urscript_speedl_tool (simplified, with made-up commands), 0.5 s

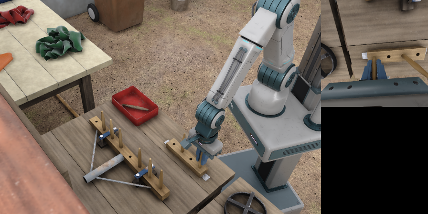R 175 894 669, 1 100 0, -65 1 76, 11. Camera 963, 3 69 72, 100 -4 0

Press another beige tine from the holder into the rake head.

speedl(in_tool([0.013, 0.014, -0.082, 0.00, 0.00, 0.00]), a=5)
rq_move(254)
